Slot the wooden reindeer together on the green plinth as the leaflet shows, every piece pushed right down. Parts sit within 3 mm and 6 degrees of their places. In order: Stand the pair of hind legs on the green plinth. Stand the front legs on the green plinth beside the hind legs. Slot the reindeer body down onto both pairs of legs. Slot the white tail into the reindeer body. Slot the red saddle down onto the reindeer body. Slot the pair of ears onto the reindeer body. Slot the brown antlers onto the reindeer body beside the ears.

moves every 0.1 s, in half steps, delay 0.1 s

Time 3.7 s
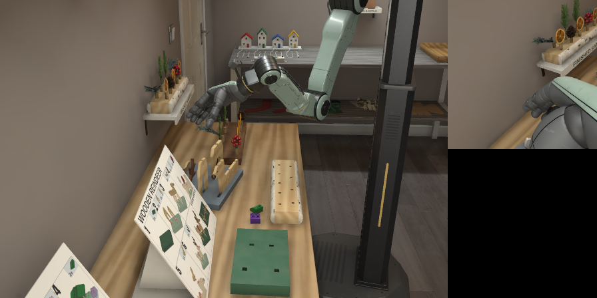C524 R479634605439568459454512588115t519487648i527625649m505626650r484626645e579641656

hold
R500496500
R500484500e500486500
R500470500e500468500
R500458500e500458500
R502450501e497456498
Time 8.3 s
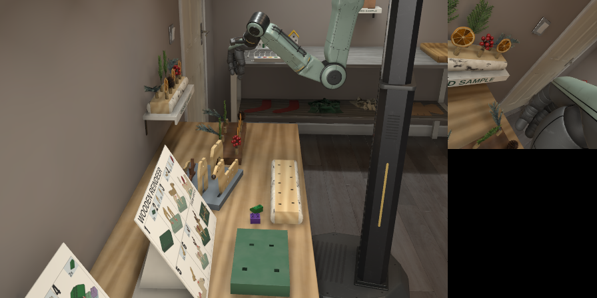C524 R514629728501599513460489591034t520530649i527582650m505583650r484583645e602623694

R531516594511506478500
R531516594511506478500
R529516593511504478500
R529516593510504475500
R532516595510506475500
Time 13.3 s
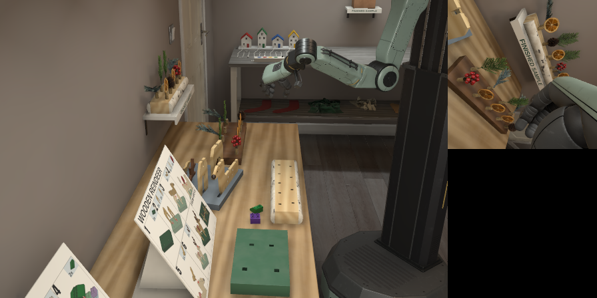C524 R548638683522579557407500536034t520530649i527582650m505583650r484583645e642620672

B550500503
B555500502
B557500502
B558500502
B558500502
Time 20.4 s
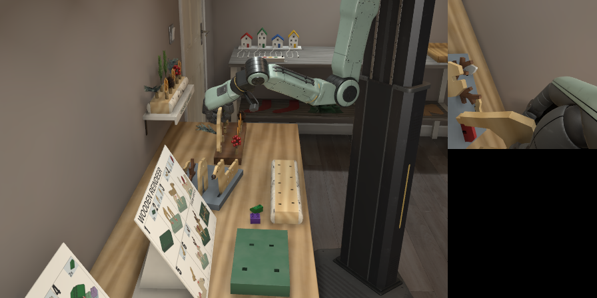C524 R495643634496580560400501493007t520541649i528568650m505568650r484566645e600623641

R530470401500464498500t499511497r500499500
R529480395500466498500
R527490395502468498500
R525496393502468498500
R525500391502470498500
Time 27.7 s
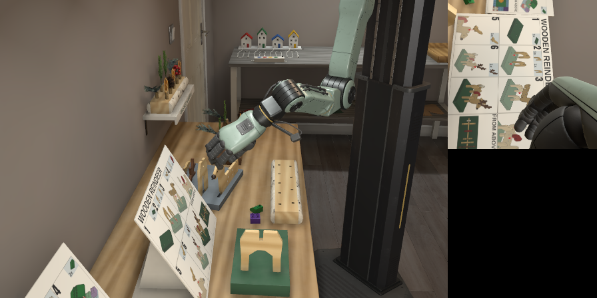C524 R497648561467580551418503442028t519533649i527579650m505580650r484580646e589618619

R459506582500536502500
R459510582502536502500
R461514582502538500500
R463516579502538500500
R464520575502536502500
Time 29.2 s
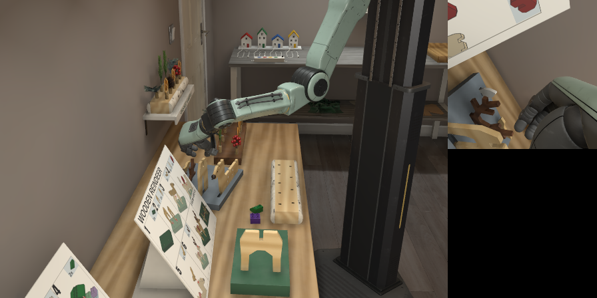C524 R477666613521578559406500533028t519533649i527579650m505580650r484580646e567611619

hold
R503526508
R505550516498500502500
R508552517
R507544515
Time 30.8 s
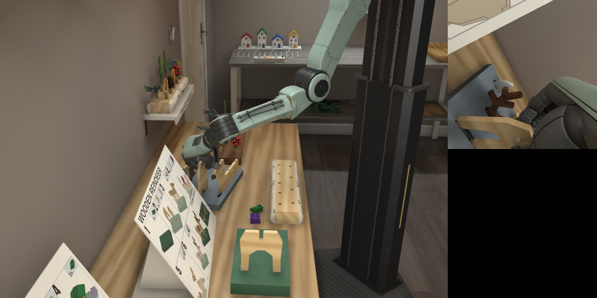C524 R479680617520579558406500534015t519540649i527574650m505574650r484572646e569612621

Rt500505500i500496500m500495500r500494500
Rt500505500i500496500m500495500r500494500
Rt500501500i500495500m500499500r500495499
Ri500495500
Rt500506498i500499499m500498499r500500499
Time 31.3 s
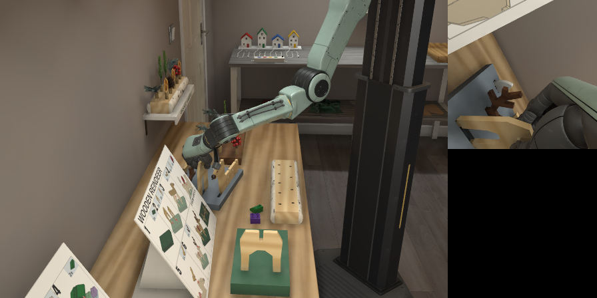C524 R479680617520579558406500534006t519544650i527569650m505569650r484564646e569612621

Rt501511497i500498499m500497499r500501500
Rt501514496i499497498m500496499
Rt501512496i499495498
R500494500i499494498m501495498
R500482500i500494498
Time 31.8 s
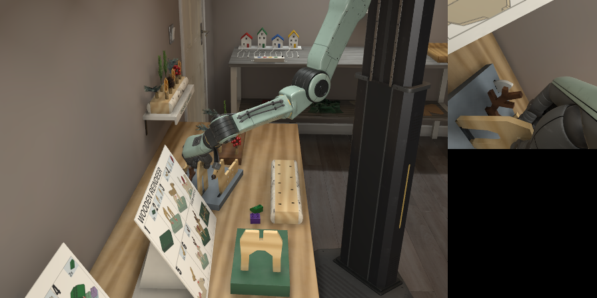C524 R479680617520579558406500534005t519546649i527569650m505570651r484564645e569612621

R500466500
R500456500
R502464500
R502482500
R500496500
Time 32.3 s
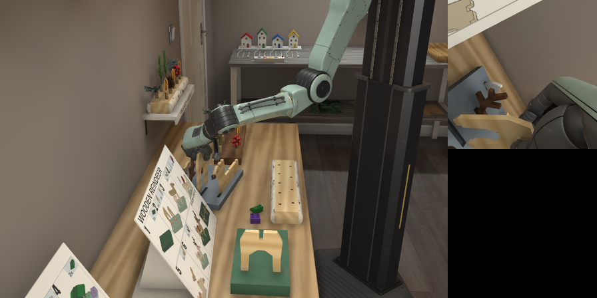C524 R479672617520579558406500533004t519546649i527569650m505569650r484564645e570613622

hold
hold
R502474498500488500500
R503446494500478502500
R505434486498470504500
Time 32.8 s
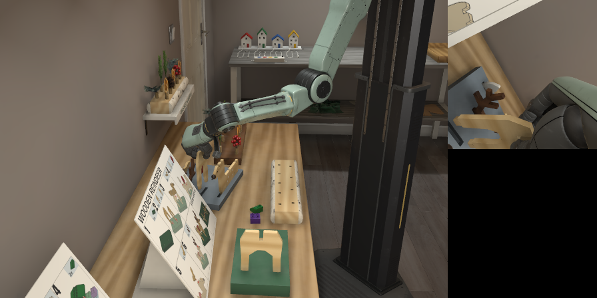C524 R479669617518579559405500530004t520546649i527569650m505569650r484564645e572614623

R506432475498466502500
R507438467498464502500
R509448459498464502500
R512458451500464502500
R513464447500466502500
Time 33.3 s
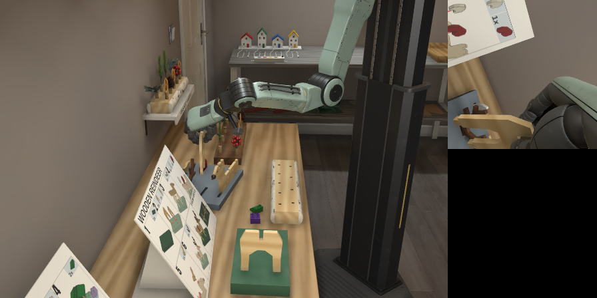C524 R480652609497580559400497498004t520546649i527569650m505569650r484564645e582618627

R519474440498464500500
R522482434498464500500
R528490429498464500500
R532498427498464500500
R536506425498466500500
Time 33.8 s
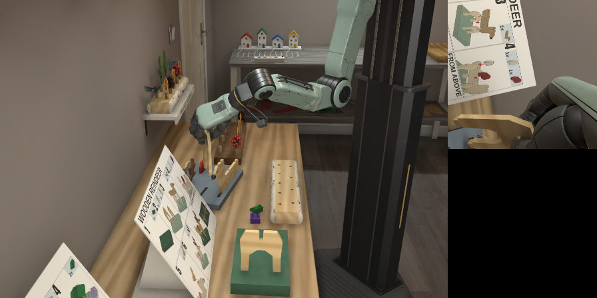C524 R485645592476581554407496464004t520546649i527569650m505569650r484564645e589620629

R539512422498466500500
R541518418498464500500
R545524418498464500500
R549530419500464498500
R551536419500464498500
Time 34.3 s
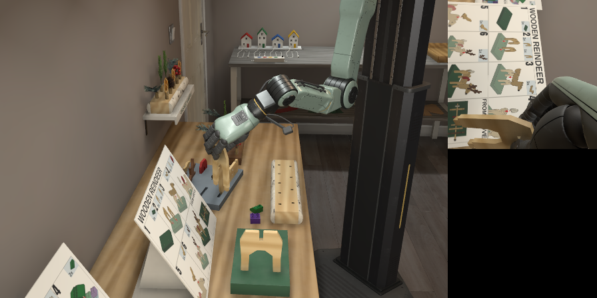C524 R495649569458581542424495435004t520546649i527569650m505569650r484564645e595622630

R551538421500464500500
R552540423500462500500t501510497m500494497
R552544427500462500500
R550544433500464500500
R547544442500464500500
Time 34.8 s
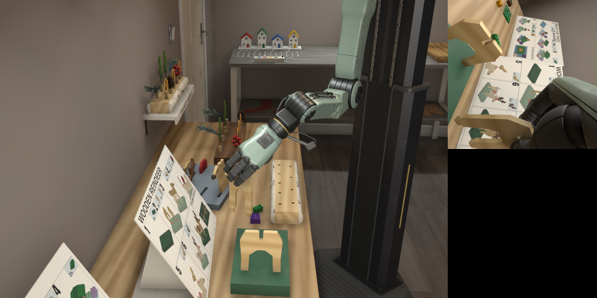C524 R510660545445580525455496411004t520546649i527569650m505568650r484564645e600622631

R544542448500464500500
R537536459500464500500
R529530469500464502500
R519522482500470502500
R507514493502478500500
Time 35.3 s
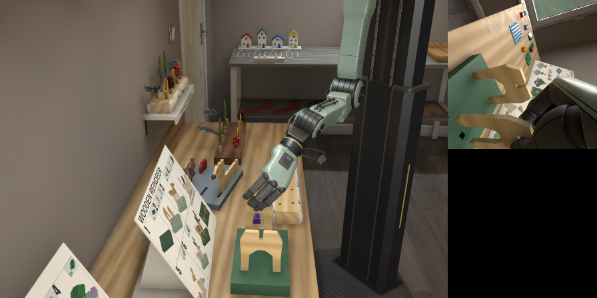C524 R521670532438578506487497401004t520546649i527569650m505568650r484564645e601623633

R502506500500488500500
hold
hold
R498500500
R498502500502500498500
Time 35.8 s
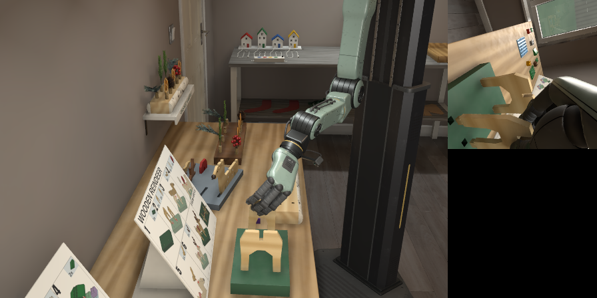C524 R521671531437578501494497400004t520546649i527569650m505568650r484564645e601623633

R498510500504498496500
R498518500505496494500
R500518500
R500514498
R500512500
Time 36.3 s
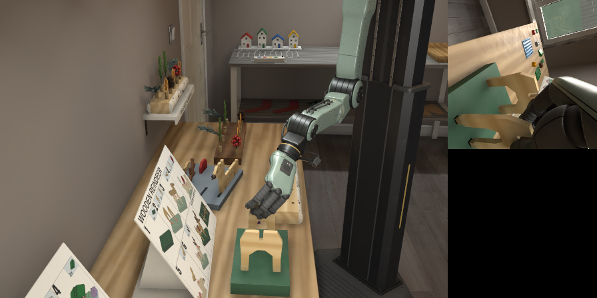C524 R521675531440580503496501400004t520546649i527569650m505568650r484564645e600622632

R500512500
R500514500t500510497m500496498
R500512500
R500506500
hold
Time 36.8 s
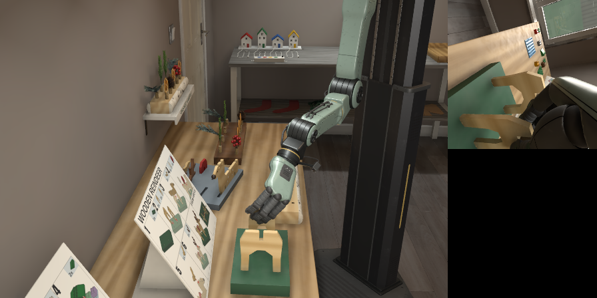C524 R521678531440580503496500400004t520545649i527569650m505568650r484564645e600622631

hold
R500504502502500500500t500507498i500495498m500497499
Rt500502500i500498500m500499500
Rt500499500i500501500m500501500
Rr500501500
Ri500501500m500501500r500502500
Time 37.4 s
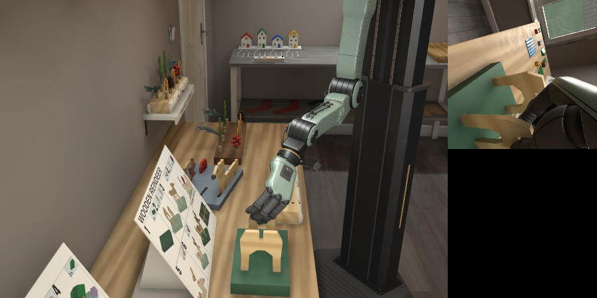C524 R521678531440580503496501400006t519544649i527570650m505569650r484564645e600622631

Rt500499500i500501500m500501500r500502500
Rt500497500i500503500m500503500r500504500
Rt501491500i500507500m500507500r500509500
Rr500511500
Rt500495500i500504500
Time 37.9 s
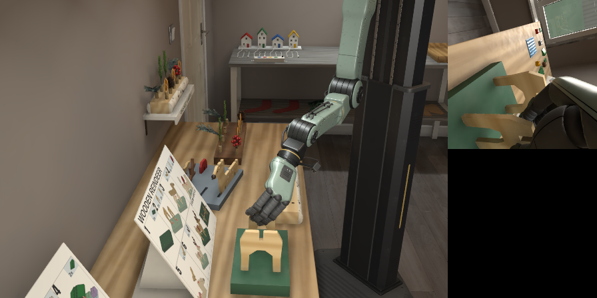C524 R521678532440580503496501400017t519539649i527575650m505574650r484571645e600622631

Ri500500499
Ri500499500
R502496500
R508476499m501500500
R514454499
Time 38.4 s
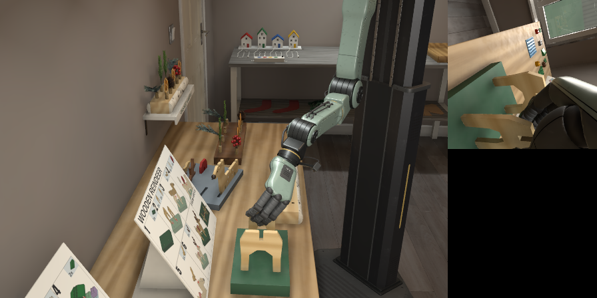C524 R522676531440580503496501400022t519535649i527577650m505577650r484577645e600622632

R518442498
R518446500500502500500
R511458507498512498500
R499470516498524498500t500499500i500501500m500501500r500501500
R491472533498532498500t500497500i500503500m500503500r500503500
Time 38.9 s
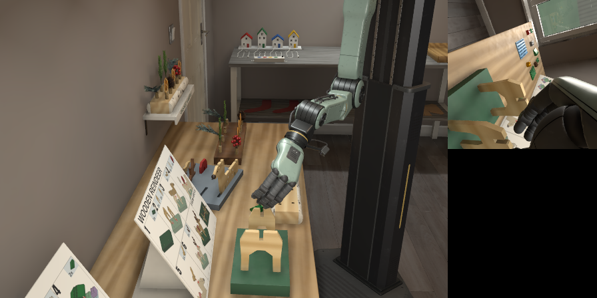C524 R525664533441580506490500400022t519535649i527577650m506577650r484577645e602623633

R484468552498536496500
R480464568496536494500
R475462578496536494500
R473462585497536494500
R471462589497536494500
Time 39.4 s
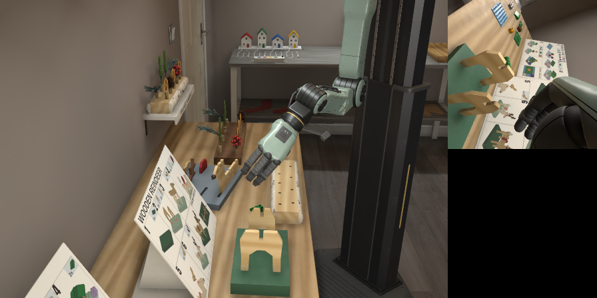C524 R520653553451584522455497411028t519533649i527580650m506580650r484580645e604623638

R472468591497536494500
R472470593497538494500
R472474593496538496500
R470480593496536496500
R470486593496536494500
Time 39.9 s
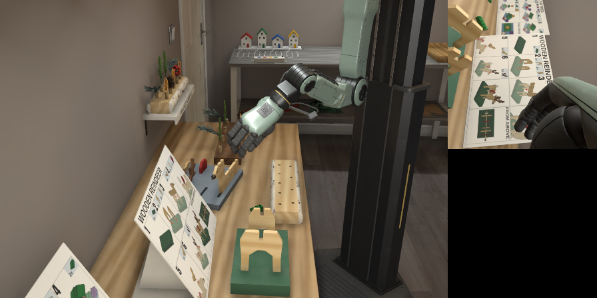C524 R513646576464588532429496429028t519532649i527580650m506580650r484580645e606624642

R472490591496536494500
R473496587498536496500
R475502582498536496500
R475508580496536496500
R476514576496538498500
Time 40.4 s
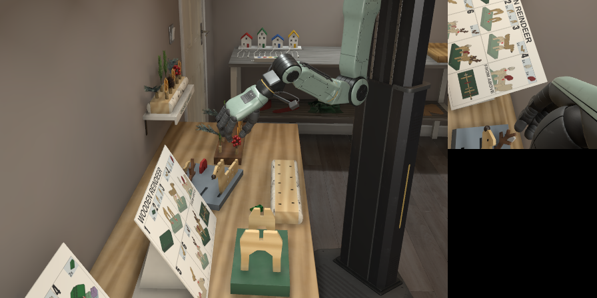C524 R507645600480591536410497458028t519532649i527580650m506580650r484580645e607624644

R478524570496538498500
R480530566496536498500
R481538560498536498500
R485546554498536498500
R486554545498536498500
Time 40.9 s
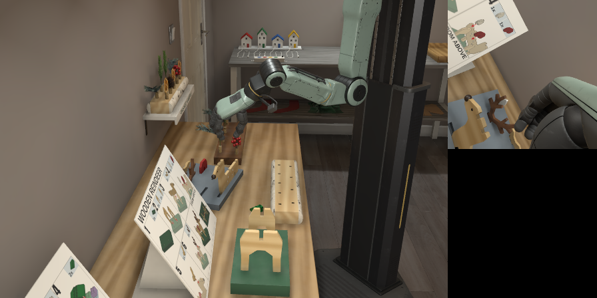C524 R502653619495593536400498492028t519532649i527580650m506580650r484580645e606624644

R487562539498536500500
R488572529498536500500
R492578521500534498500
R495572512500528498500
R497558506500522500500
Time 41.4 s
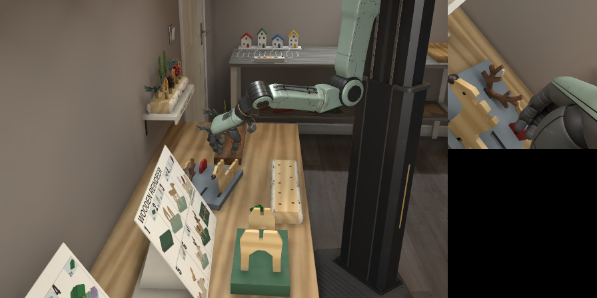C524 R499674627510594533404500528028t519532649i527580650m506580650r484580645e601623642

R498532502500512500500
hold
hold
R502500500
hold
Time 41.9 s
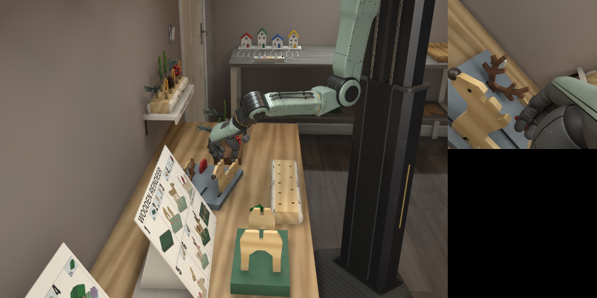C524 R499678628512594533406500533028t519532649i527580650m506580650r484580645e599623641

R500516500500500502500
R500542500
R502558500
R500556498
R500548498
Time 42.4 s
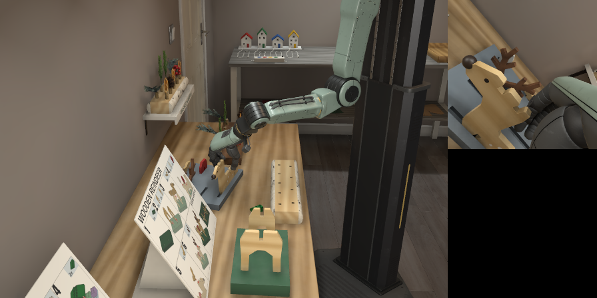C524 R499689628512594533406500533028t519532649i527580650m506580650r484580645e599623641

R500536500
R500522502
R500510502
R500502500
hold
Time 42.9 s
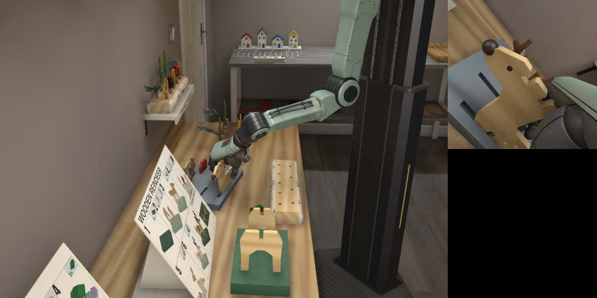C524 R499695628511594533406500533028t519532649i527580650m506580650r484580645e598623640

Rt500506500i500496500m500497500r500497500
Rt500507500i500494500m500495500r500495500
Rt500507500
Rt500506500i500494500m500495500r500495500
Rt500505500i500494500m500495500r500495500
Rt500505500i500494500m500495500r500495500
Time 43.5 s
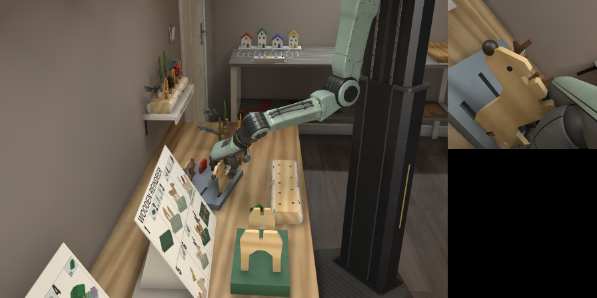C524 R499695628511594533406500533013t519541649i527572650m506574650r484574645e598623640

Rt500506500i500494500m500495500r500495500
Rt500501500m500495500r500495500
Ri500499499m500495500r500495500
Rt501506498i500496498m500499499r500494500
Rt501513496i500494498r500495500
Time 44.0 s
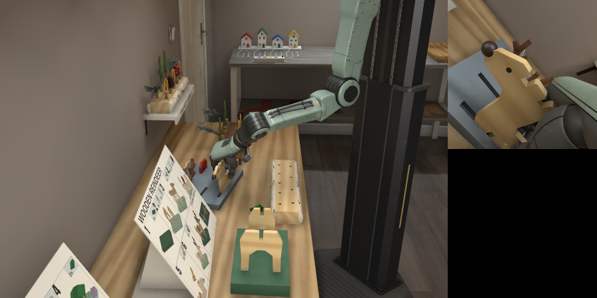C524 R499694628511594533406500533006t519542650i527568650m505567650r483566646e598623640

Rt502518495i500492498m500499499r501498499
R500494500t502517495m500498499r501497499
R500482500i499492497
R500468500
R500456500t501515495r500496498
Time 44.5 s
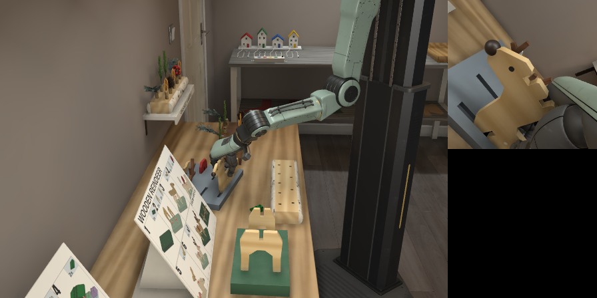C524 R499691628511594533406500533004t520544649i527567650m505568650r484565646e599623641

R500460500
R500480500
hold
Ri500490497r500499500
hold
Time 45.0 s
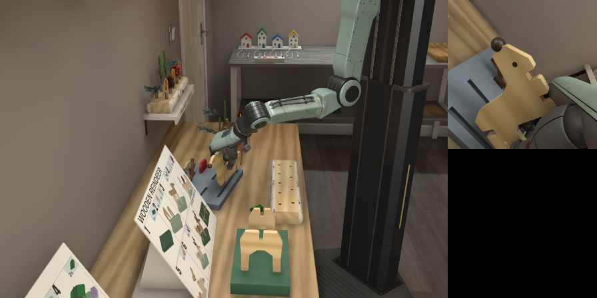C524 R499686628511594533406500533004t520545649i527568651m505568650r484563645e600623641

R500498498500494500500
R502494496500484500500
R503490494500472500500
R505484488500464500500
R504480482500462500500
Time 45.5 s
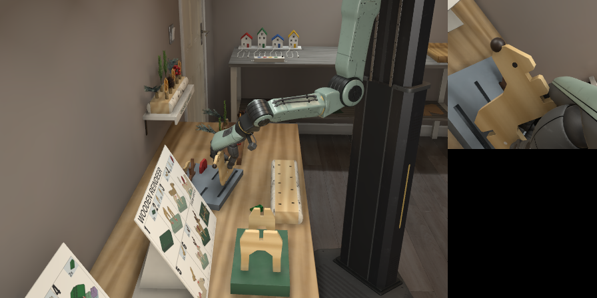C524 R499684627506594534402500518004t520545649i528568651m505568650r483564645e603624643

R506478477500462500500
R506476475500462500500
R506476473500462500500
R505474469500462500500
R507472467500462500500
